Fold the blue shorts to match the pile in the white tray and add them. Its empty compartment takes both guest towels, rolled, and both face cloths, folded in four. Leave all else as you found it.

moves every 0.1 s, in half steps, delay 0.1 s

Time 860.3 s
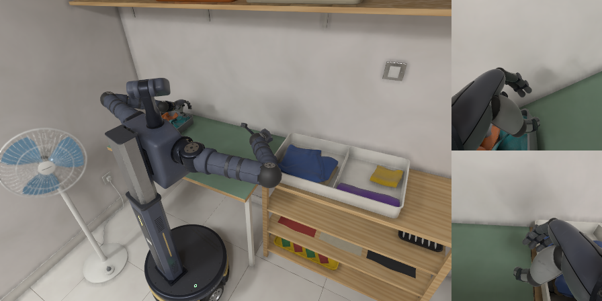C537 R522730570476580555574479564044t515517624i521576626m504576625r487577622l472578609e522684448 L409737682534588532460545420047t515484624i524423625m506422625r490459566l478461559e312677625

L439518546502492500500
L437518546502492500500
L437520546504494500500
L441520544504494502500
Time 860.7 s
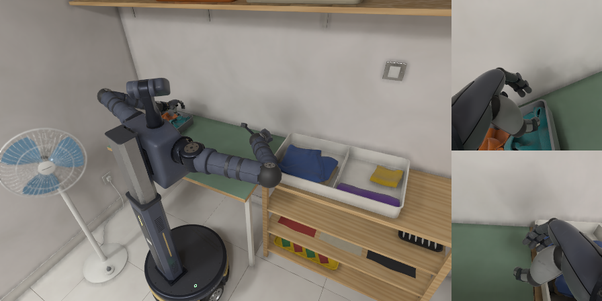C537 R522730570476580555574479564044t515517624i521576626m504576625r487577622l472578609e522684448 L395741693532588535464546419047t515484624i524423625m506422625r490459566l478461559e310671622

L453516535502494502500
L468512524
L483506511500498500500
hold
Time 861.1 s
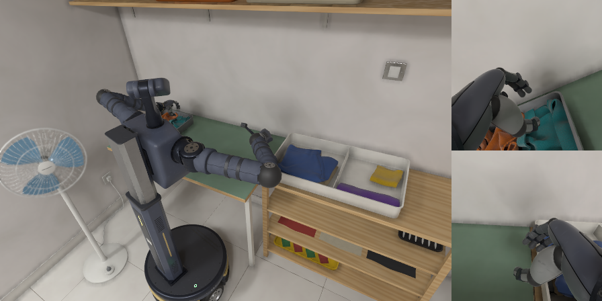C537 R522730570476580555574479564044t515517624i521576626m504576625r487577622l472578609e522684449 L386745700530588537466547418047t515484624i524423625m506422625r490459566l478461559e309672621

hold
hold
hold
L502500502
L504498504502500500500
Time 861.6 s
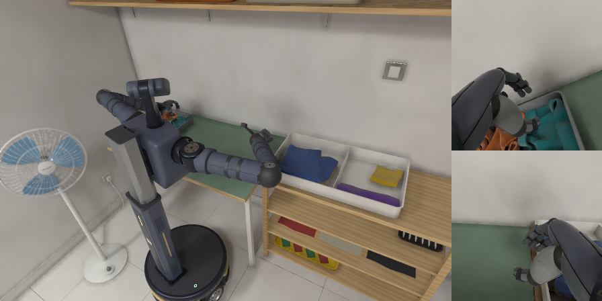C537 R522730570476580555574479564044t515517624i521576626m504576625r487577622l472578609e522684449 L386744700530588538466547418047t515484624i524423625m506422625r490459566l478461559e309672621

L508496507504498500500
L513494513504498500500
L517494517504496500500
L519492519506496500500
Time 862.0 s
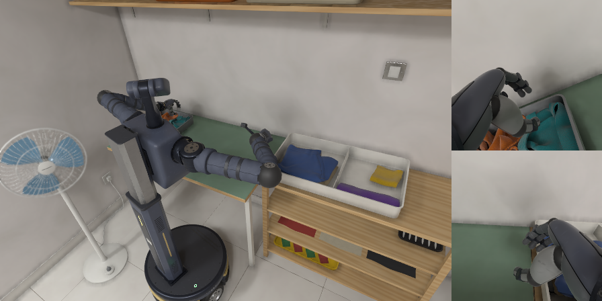C537 R522730570476580555574479564044t515517624i521576626m504576625r487577622l472578609e522684449 L388744702530587540467549419047t515484624i524423625m506422625r490459566l478461559e309674622

L520492523506494500500
L520492525504492502500
L518494525504492504500
L518494523502492504500
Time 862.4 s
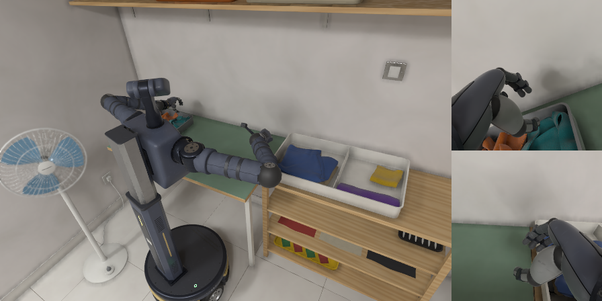C537 R522730570476580555574479564044t515517624i521576626m504576625r487577622l472578609e522684449 L392742707526586544471551419047t515484624i524423625m506422625r490459566l478461559e311681624

L516498523498490504500
L513504521494490506500
L511510515490492505500e514562505
L509514511486494505500e514566501
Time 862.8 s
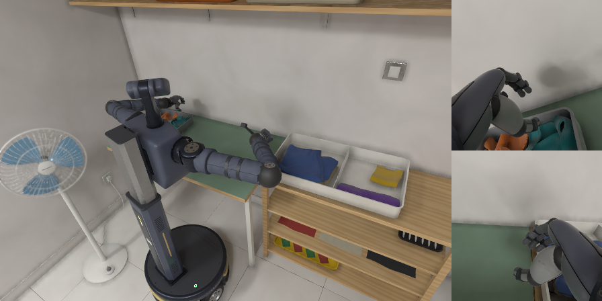C537 R522730570476580555574479564044t515517624i521576626m504576625r487577622l472578609e522684449 L395742712520588543474547416047t515484624i524423625m506422625r490459566l478461559e313692626

L504524502479498507500e518570499
L500520500479502507500e518568495
L492514499481506511500e519562493
L482506499483510513500e519558491
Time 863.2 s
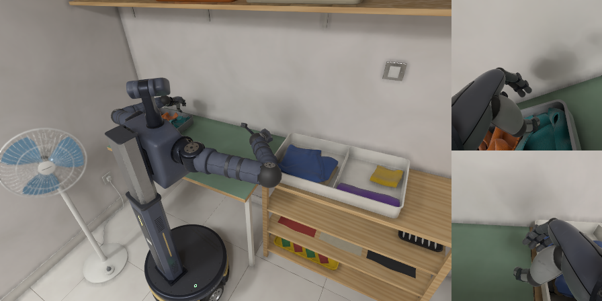C537 R522730570476580555574479564044t515517624i521576626m504576625r487577622l472578609e522684449 L396747712516594530473534410047t515484624i524423625m506422625r490459566l478461559e317707626

L478508492481514511500e519558489
L475512486479518509500e517558485
L473514480481524507500e519556483
L474514474482530503500e519554479
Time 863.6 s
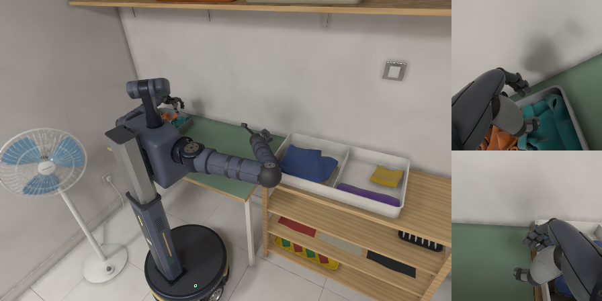C537 R522730570476580555574479564044t515517624i521576626m504576625r487577622l472578609e522684449 L391749709512598515461518410047t515484624i524423625m506422625r490459566l478461559e321719624

L474516470484534497500e520552477
L474516466488536493500e518550475
L472516464493538489500e518548475
L472514464497538486500e520546475
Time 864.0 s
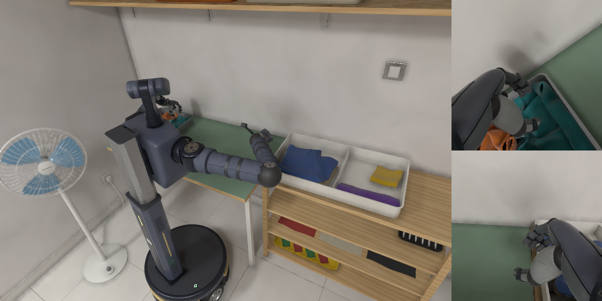C537 R522730570476580555574479564044t515517624i521576626m504576625r487577622l472578609e522684449 L385752702517599501439511421047t515484624i524423625m506422625r490459566l478461559e324731618

L472512464501538482500e520542473
L472510464505536480500e518538473
L472510464510534479500e516536473
L472510464514530479500e516534473
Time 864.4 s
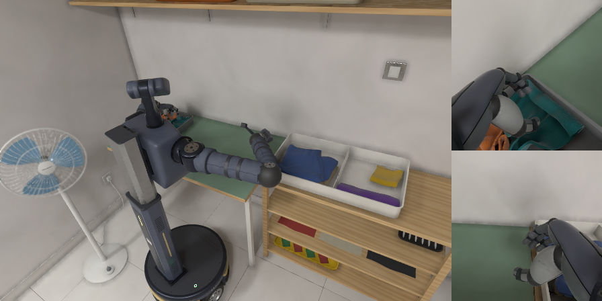C537 R522730570476580555574479564044t515517624i521576626m504576625r487577622l472578609e522684449 L380755694530595497422523441047t515484624i524423625m506422625r490459566l478461559e328740612

L472508468515526479500e514528473
L472508470517522479500e514524477
L476506474517518481500e512522479
L478506476517516483500e511518481
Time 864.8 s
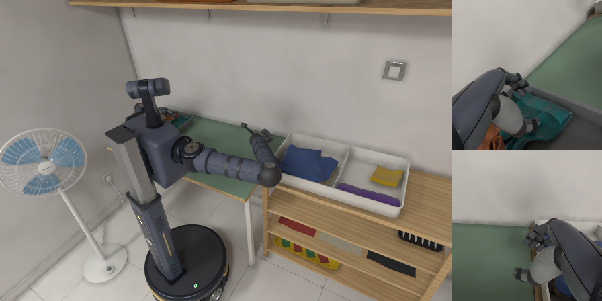C537 R522730570476580555574479564044t515517624i521576626m504576625r487577622l472578609e522684449 L374756687545589502419542460047t515484624i524423625m506422625r490459566l478461559e332747606

L479504479515512485500e509516483
L483504483513508487500
L487504487511506491500
L491502491509504493500
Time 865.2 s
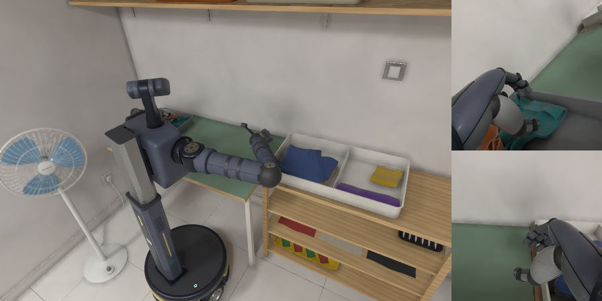C537 R522730570476580555574479564044t515517624i521576626m504576625r487577622l472578609e522684449 L371757683555583508421555472047t515484624i524423625m506422625r490459566l478461559e333751602

hold
L498500498
L500498500500502500500
hold
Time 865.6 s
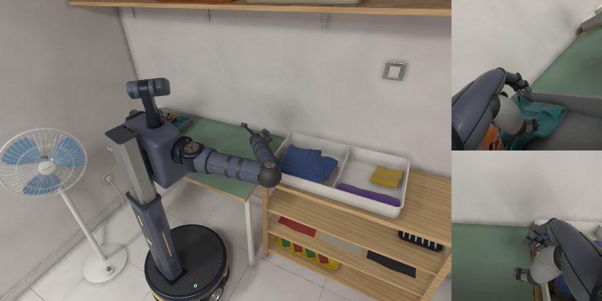C537 R522730570476580555574479564044t515517624i521576626m504576625r487577622l472578609e522684449 L370757682557582509422557475047t515484624i524423625m506422625r490459566l478461559e334752601

L500500500
Lt500496500i500504500m500504500
L504506502500504500500t500495500i500505500m500505500
L510512505500510498500i500505500m500505500
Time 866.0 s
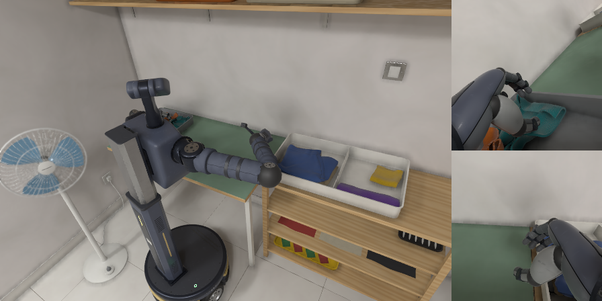C537 R522730570476580555574479564044t515517624i521576626m504576625r487577622l472578609e522684449 L370757683557582508422557476041t515481624i524426625m506425625r490459566l478461559e334751602

L513518509500514498500i500501500m500501500
L517522513500518498500t501487498i499506499m500506499r500500498l501500499
L519524513500520498500t500498500i500501500m500501500r500501500l501500500
L519524513500520498500t501490498i500507499m500506498r500500499l500499499
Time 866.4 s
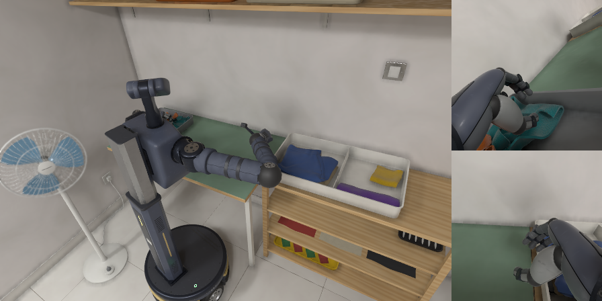C537 R522730570476580555574479564044t515517624i521576626m504576625r487577622l472578609e522684449 L374762685559580501420559486027t516473623i523431625m506430625r490460565l479461559e336748608

L519524513500520498500t499505501i501498500m500498500r500500501l500500501
L517522513498520498500m500498501
L513518511498514500500i500496501
L510512507500510500500
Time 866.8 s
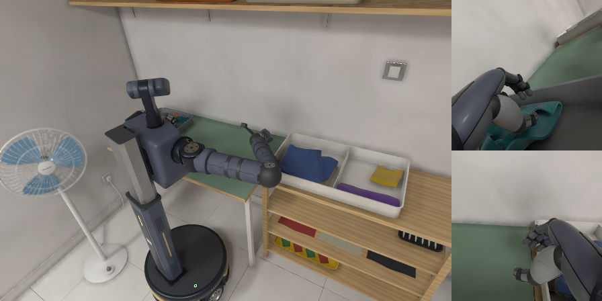C537 R522730570476580555574479564044t515517624i521576626m504576625r487577622l472578609e522684449 L377766687560579492420560496032t515476624i524429625m506429625r490460566l479461559e338744615

L506506502
hold
hold
Lt500496500i500505500m500505500
L498504498500498498500t501495499i500503499m500503499
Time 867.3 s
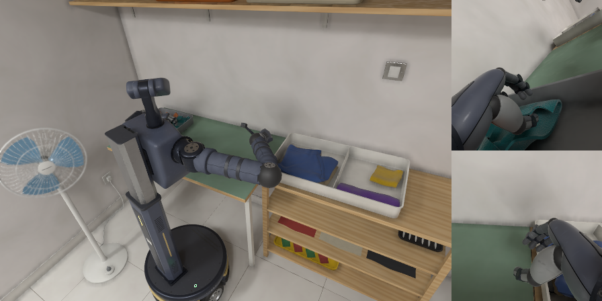C537 R522730570476580555574479564044t515517624i521576626m504576625r487577622l472578609e522684449 L378768687560580491420560499033t515477624i524430626m506429626r490460566l479461560e340742619

L498508498500496498500t502482496i499509498m500509497r500500498l500499498
L500510496500492498500t500497500i500502500m500502500r500501500l501500500
L500510496500492496500t501489497i499507499m500506498r500500499l500500499
L500512496500492496500t499504501i500499500m500499501r500500501l500500501
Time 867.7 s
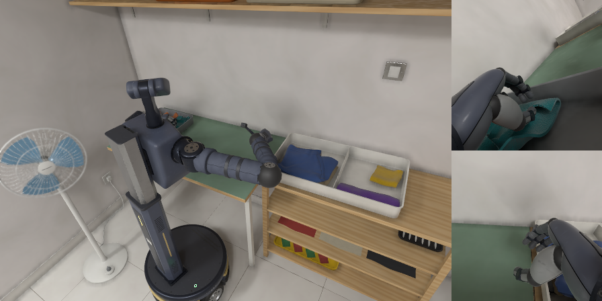C537 R522730570476580555574479564044t515517624i521576626m504576625r487577622l472578609e522684449 L378769687561579493421561496017t516467623i523435625m506435624r490460565l479461559e340743617

L500512496500490496500t499506502i501498501m500498501
L502512496500490496500i501496501m500497502r500500501
L502510496500490496500
L504508494500490496500
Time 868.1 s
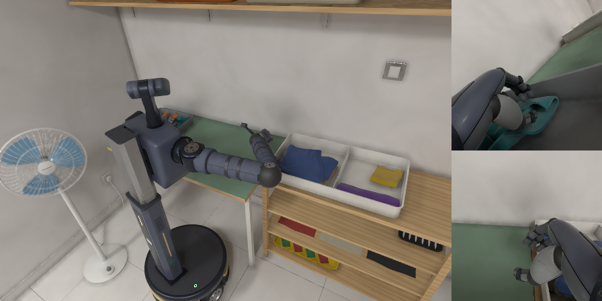C537 R522730570476580555574479564044t515517624i521576626m504576625r487577622l472578609e522684449 L378772686565576498424564490023t515472625i524434625m506434625r490460566l478461559e340748612

L504506494500494496500
L506506496500496498500
L508504497
L510502497
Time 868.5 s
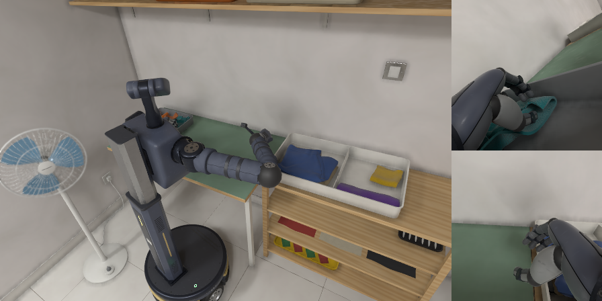C537 R522730570476580555574479564044t515517624i521576626m504576625r487577622l472578609e522684449 L380773685566575501425565487024t515473625i524434625m506434625r490460566l478461559e341750609

L510502497
L510502495
L510500495
L510500495
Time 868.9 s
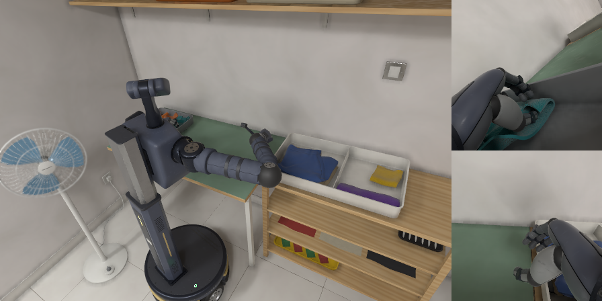C537 R522730570476580555574479564044t515517624i521576626m504576625r487577622l472578609e522684449 L382773684566575501425565487024t515473625i524434625m506434625r490460566l478461559e342751608

L508500495
L506500494
L504500496
hold
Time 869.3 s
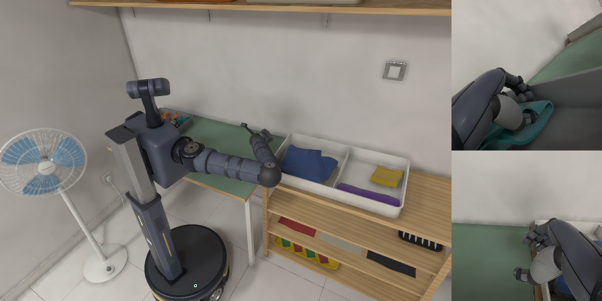C537 R522730570476580555574479564044t515517624i521576626m504576625r487577622l472578609e522684449 L383773684566575501425565487023t515473625i523436625m506434625r490460566l478461559e342752607

Li501497501
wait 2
L504502494500494500500t500494500i501503501m500505500
L505502492498488498500
L505502492496484498500t500494500i500504501m500505500
L504500494496484498500t500494500i500505500m500506500
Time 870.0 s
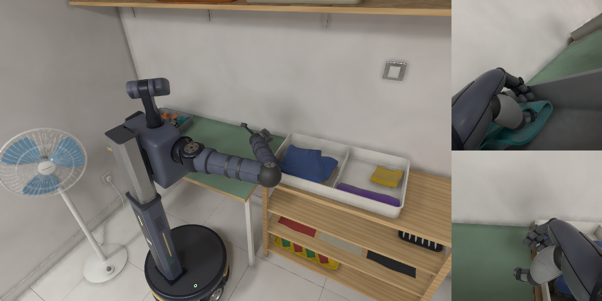C537 R522730570476580555574479564044t515517624i521576626m504576625r487577622l472578609e522684449 L383773683566575503427566483015t515469625i523440625m506437626r490460566l478461559e343754604

L505506492496484498500t500495500i500506500m500505500
L504510494496484498500t500494500i500506500m500506500
L502512494494484498500t500494500i500506500m500506500
L504508496494484498500t500494500i500506500m500506500
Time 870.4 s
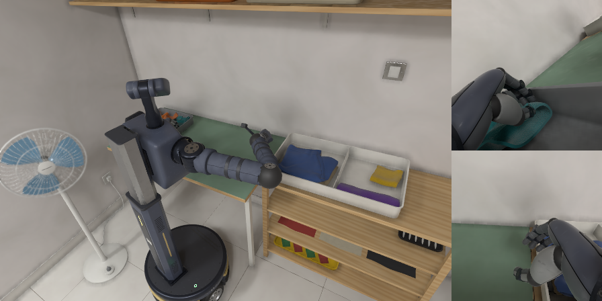C537 R522730569476580555574479564044t515517624i521576626m504576625r487577622l472578609e522684449 L384772682566574510430566474003t515463625i524446626m506443626r490460566l478461559e344757598

Lt500492499i500507498m500506499
L502510494496496500500t500494499m500508499
Lt501491497i499505499m499505498
Lt501483495i498506498m499508496r500500498l501500498
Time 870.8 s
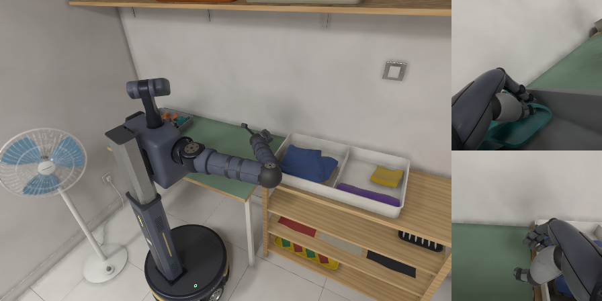C537 R522730570476580555574479564044t515517624i521576626m504576625r487577622l472578609e522684449 L384772682565574514432566467000t515463626i524451625m507447627r490460566l478461559e345759594

Lt502476492i497509496m498510494r500500497
Lt501481494i497508497m499509495l501500497
Lt501486496i498506498m499507497r500500497
Li497506498r500500497l500500498
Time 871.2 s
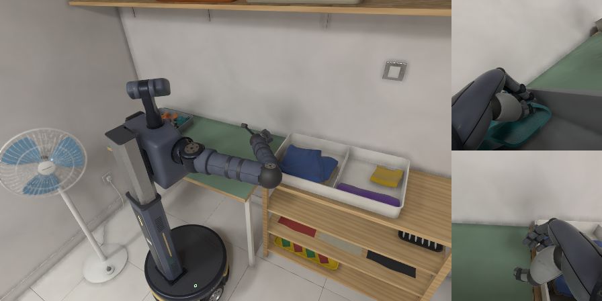C537 R522730569476580555574479564044t515517624i521576626m504576625r487577622l472578609e522684449 L384772682565574514432566467000t515461626i525451625m506448627r490460563l479461557e345759594

Ll500500498
Lr500500497l500499498
Ll501499498
Lr500499498l500499498
L500512502
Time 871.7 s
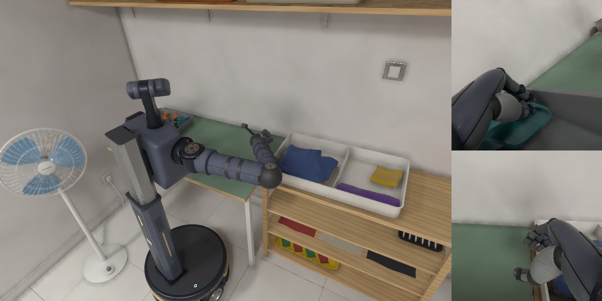C537 R522730569476580555574479564044t515517624i521576626m504576625r487577622l472578609e522684449 L384772682565574514432566467000t515462626i524450626m506448627r490460559l479460553e345759594

R497492508e500492500 L500506502r500499499l500499499e504496496
R497480508e500480500 L500494502r500499499e504482496
R498466506e500466500 L502474502e502466498
R500456500e500456500 L502454500r499499499e500456500
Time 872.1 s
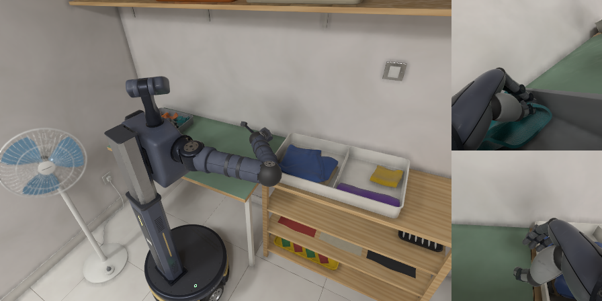C537 R522726571476580554574479564044t515517624i521576626m504576625r487577622l472578609e522681449 L384770682566574513433566466000t515462626i524450626m506448627r490459558l479459552e345756594

R502446496e500452498 L500444498e498454500
R500448496e500454498 L500448498m500507496e498456500
R498456500e500458500 L500458500r500499499l500500499e500458500
R500462502e500460500 L500462502t501485495e502458500
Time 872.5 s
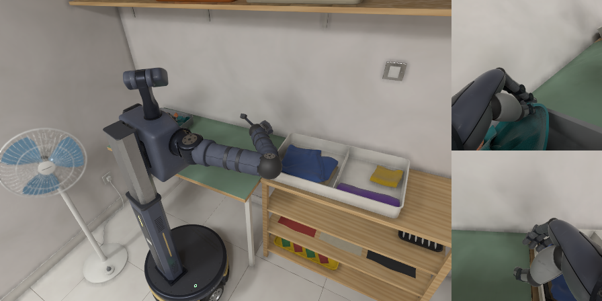C537 R522716570476580555574479564044t515517624i521576626m504576625r487577622l472578609e522673448 L385759682565574513432566466000t515462626i524450626m507448627r490458557l478458552e345748594

R500458500e500458500 L500458500i498507497e500458500
R500458498e500458500 L500456500e500458500
R500460498e500460500 L498460500t501484495e500458500
R500462500e500460500 L498462500e500458500
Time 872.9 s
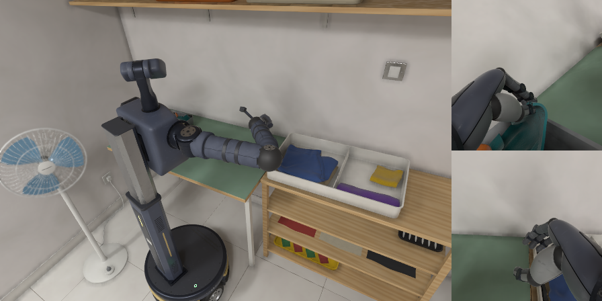C537 R522705570476580555574479564044t515517624i521576626m504576625r487577622l472578609e522662448 L384749682566574513432566466000t515462626i525450625m507448627r490457557l478459551e345737594

R500460502e500458500 L500460500r500499499e500458498
R500460500e500456500 L500458500t501484495e500458500
R500462500e500458500 L500462500m498508496e502460500
R500470500e500464502 L500470500t501483495e502462498
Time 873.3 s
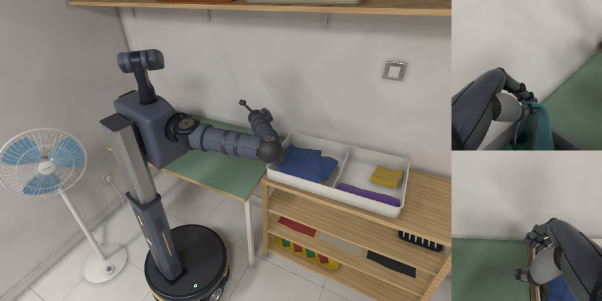C537 R522698570476580555574479564044t515517624i521576626m504576625r487577622l472578609e522655448 L384741682566574513432566466000t515461626i525450626m507448627r490457556l478459551e345730594

R500484500e500476502 L500484500i497508497e502472498
hold
Lt501483495i496509497m500509496
Lt501483494
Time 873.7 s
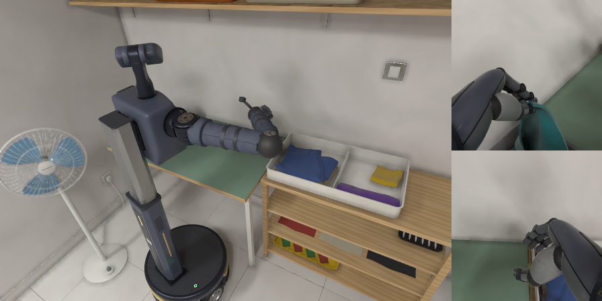C537 R522695570476580555574479564044t515517624i521576626m504576625r487577622l472578609e522649449 L384739682566574513432566466000t515461626i526450626m506448627r490457556l478459551e345724594

Lt501482494m500509495
hold
hold
Li497509496
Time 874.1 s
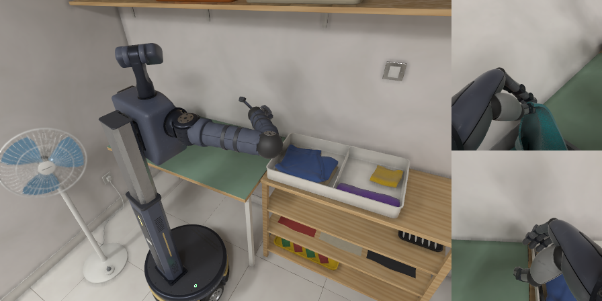C537 R522695570476580555574479564044t515517624i521576626m504576625r487577622l472578609e522649449 L384739682566574513432566466000t515461626i525450626m507448627r490457556l478459551e345724594

L500498500t501481493
R500500500 L500484498500498500500i497510496m498509495
R500502502502502502500 L502468498502496500500t501481493
R500506504502504504500 L502448500502494500500t501480493m499510495
R500508504504506504500 L504434502500492500500
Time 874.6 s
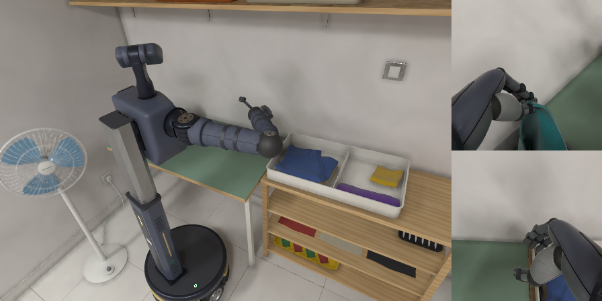C537 R522695570476580555575479563044t515517624i521576626m504576625r487577622l472578609e522650449 L384734682565574515433566465000t515460626i526450626m506448626r490457556l478459551e344725593

R500506506504506504500 L506428504500492502500m499510495
R498508506504506506500 L506430504500492502500t501479493
R500508506504506504500 L508430505500492500500
R500508506504504504500 L508430507502490500500t501479492i495510496
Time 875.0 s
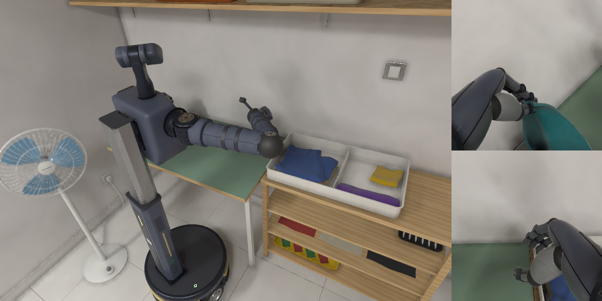C537 R522696572475577558578480560044t515517624i521576626m504576625r487577622l472578609e523651450 L385720683563575519434565462000t515460626i526450626m506448627r490457556l478459551e343724593

R500508506504504506500 L509432509502490502500t501479492
R500508506502506506500 L511436509500490502500
R500508506502506504500 L514436507502490500500
R497508508504506504500 L516434507502490500500
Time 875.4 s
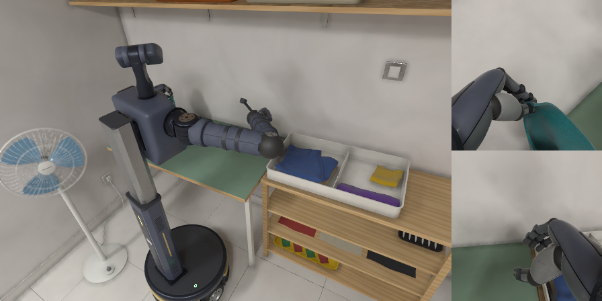C537 R522698573474575561581482556044t515517624i521576626m504576625r487577622l472578609e523652451 L387706685561576524436564457000t515460626i524450626m506449627r490457556l478459551e342722597

R498510506504506506500 L524434506500490502500
R500510506504506506500 L532432504500490504500
R499510508504506506500 L542434503502490504500e512486535
R499508508506506504500 L548436501502488502500
